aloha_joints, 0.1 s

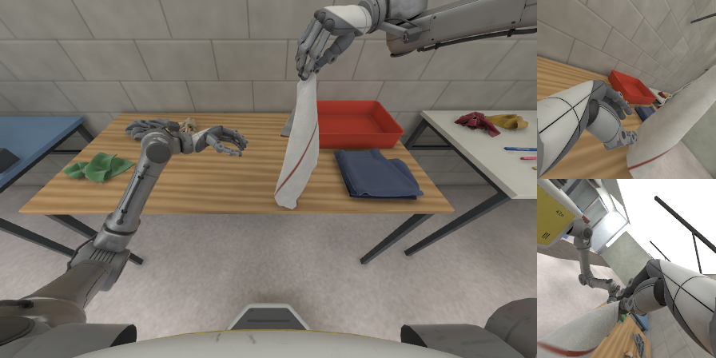R joints 119 63 -125 88 20 71 62, 583 -85 476, -4 55 -84, -41 75 51, 0, tips 18 47 134, 26 54 136, 9 54 136, -11 51 132. L joints 25 33 -10 121 76 -62 55, 595 93 250, -22 -90 -37, -97 24 0, 33, tips 15 -26 134, 25 -75 135, 7 -75 135, -12 -76 132. Torso joints 726. Base. Head 0 49. Camera 134 0 622, 66 0 -75, 0 -100 0
[0.432, 0.572, -0.168, 2.107, 1.325, -1.085, 0.968, 0.31, 0.015, -0.026, 0.134, 0.025, -0.075, 0.135, 0.007, -0.075, 0.135, -0.012, -0.076, 0.132, 2.078, 1.091, -2.173, 1.538, 0.345, 1.241, 1.083, 0.00, 0.018, 0.047, 0.134, 0.026, 0.054, 0.136, 0.009, 0.054, 0.136, -0.011, 0.051, 0.132, 0.726, 0.000, 0.000, 0.000, 0.001, 0.848]

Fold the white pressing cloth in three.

[0.443, 0.576, -0.165, 2.092, 1.357, -1.093, 0.948, 0.31, 0.015, -0.026, 0.134, 0.025, -0.075, 0.135, 0.007, -0.075, 0.135, -0.012, -0.076, 0.132, 2.052, 1.044, -2.152, 1.470, 0.331, 1.358, 1.082, 0.00, 0.023, 0.081, 0.116, 0.019, 0.032, 0.125, 0.005, 0.041, 0.129, -0.011, 0.051, 0.132, 0.726, 0.000, 0.000, 0.000, 0.000, 0.848]
